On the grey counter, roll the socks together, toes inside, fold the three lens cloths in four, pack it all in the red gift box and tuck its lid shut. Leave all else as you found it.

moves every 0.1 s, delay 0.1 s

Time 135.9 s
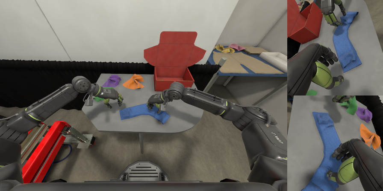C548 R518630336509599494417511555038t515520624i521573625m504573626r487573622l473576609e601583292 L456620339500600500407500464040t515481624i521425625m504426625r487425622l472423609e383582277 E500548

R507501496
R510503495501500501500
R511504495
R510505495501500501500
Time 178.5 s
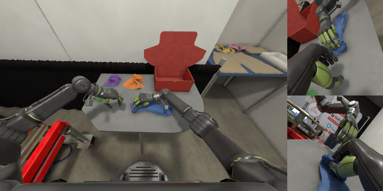C548 R487637347431571486430430486001t520544622i522562627m504558626r487551621l473553609e566602296 L456620339500600500407500464040t515481624i521425625m504426625r487425622l472423609e383582277 E500548

hold
hold
R501498500500500498500t498515493i499483493m500491496
R501497500501500495500t498513495i499484495m500492497
R502497500502500492500t497508497i499487496m500494497r500501500l500502500
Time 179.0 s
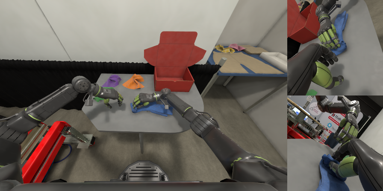C548 R488637347434573486428432485001t520544622i522562627m504558626r487551621l473553609e567602296 L456620339500600500407500464040t515481624i521425625m504426625r487425622l472423609e383582277 E500548

R503498499502500491500t496497500i499494497m500499498r500507500l500506500
R502497499502500490500t496490502i499500499m500503499r501509500l500507500
R502497500502500490500t496489502i499502499m500505499r501509500l500508500
R502497500502500490500t497488501i500506500m500507500r500508500l500507500
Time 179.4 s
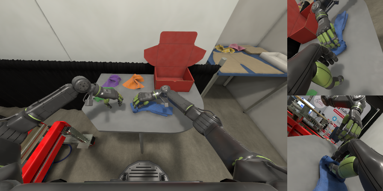C548 R489637347443581488421442483006t517538623i521559625m504558625r487557621l473557609e570600297 L456620339500600500407500464040t515481624i521425625m504426625r487425622l472423609e383582277 E500548

R503497500502500490500i500505500r500506500l500508500e507488506
R503497500503501490500t500495500i500504500m500504500r500505500l500507500
R504497499503500489500t500497500i500504500m500504500r500505500l500507500
R503497499502500489500
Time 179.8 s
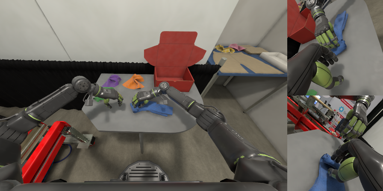C548 R490636348456589491412455482023t515527624i521565625m504565625r488565621l473567609e573595299 L456620339500600500407500464040t515481624i521425625m504426625r487425622l472423609e383582277 E500548

R504496500502500490500t500496500i500504500m500504500r500505500l500505500
R504497500502500491500i500503500m500503500
R504497500502500492500t500496500i500504500m500504500r500504500l500504500
R504498500502500493500
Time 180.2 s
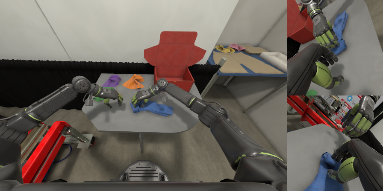C548 R492636348472596494406471481032t515523624i521570625m504570625r488571621l472573609e574590302 L456620339500600500407500464040t515481624i521425625m504426625r487425622l472423609e383582277 E500548

R504497500502500494500t500497500i500503500m500503500r500503500l500503500
R504498499501500494500i500502500
R504498499501500495500t500496500i500503500m500503500r500503500l500503500
R504498499501500495500
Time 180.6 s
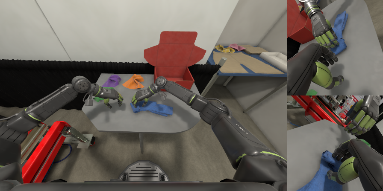C548 R494635349481598496404481481038t515521624i521573625m504573625r488574621l472576609e575587303 L456620339500600500407500464040t515481624i521425625m504426625r487425622l472423609e383582277 E500548

R504498500501500496500i500502500m500503500r500502500l500502500
R504498500501500497500
Ri500501500m500501500r500501500
R502498499
